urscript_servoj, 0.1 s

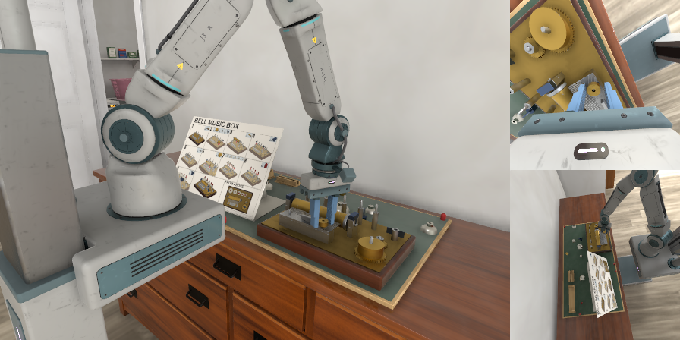R joints 55 34 17 125 -24 24 -81, 368 -260 105, 0 0 -100, -89 45 0, 35. Torso joints 611. Base. Camera -273 -589 462, 72 62 -31, 65 -76 0
servoj([0.9556, 0.5913, 0.3014, 2.1873, -0.4272, 0.4187, -1.4170])
rq_move(174)
set_torso([0.611])
set_base([0.000, 0.000, 0.0000])

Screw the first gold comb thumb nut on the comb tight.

servoj([1.0553, 0.6111, 0.4195, 2.1898, -0.5793, 0.4468, -1.7605])
set_base([0.000, 0.000, 0.0001])
